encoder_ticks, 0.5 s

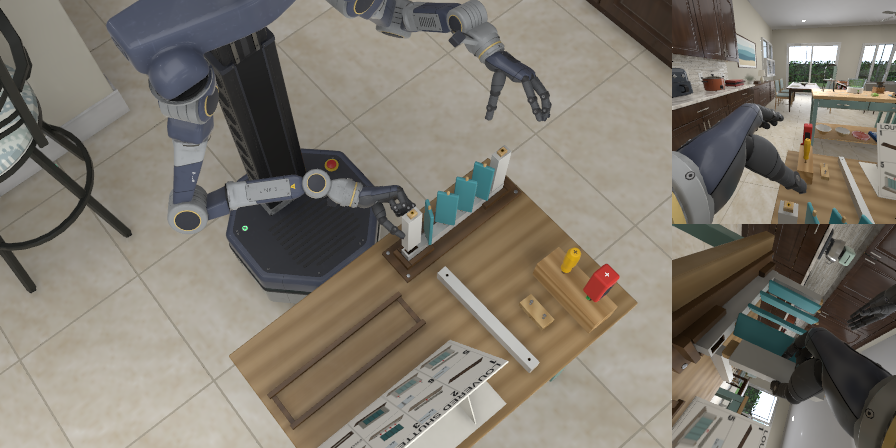R joints 55 26 -114 98 -41 -24 -12, 486 42 161, 96 0 -27, 1 100 1, 21, tips 15 21 124, 15 71 125, 7 45 63, -10 43 56, -22 42 51. L joints 94 34 -66 120 53 -53 30, 500 323 362, 63 -46 -63, -77 -45 -44, 96, tips 15 12 123, 21 -106 124, 4 -106 125, -13 -107 122, -28 -104 102. Torso joints 611. Base. Camera 1029 -437 1779, -37 20 -91, 62 78 -8
2677,2346,754,3169,1581,1777,1906,21,15,21,124,15,71,125,7,45,63,-10,43,56,-22,42,51,3116,2432,1302,3412,2654,1451,2392,96,15,12,123,21,-106,124,4,-106,125,-13,-107,122,-28,-104,102,611,0,0,2048

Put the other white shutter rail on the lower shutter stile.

2694,2333,748,3151,1561,1800,1917,6,16,42,119,17,52,120,7,44,63,-10,43,56,-21,41,51,3116,2431,1302,3412,2655,1451,2391,96,15,12,123,21,-106,124,4,-106,125,-13,-107,122,-28,-104,102,611,0,0,2048
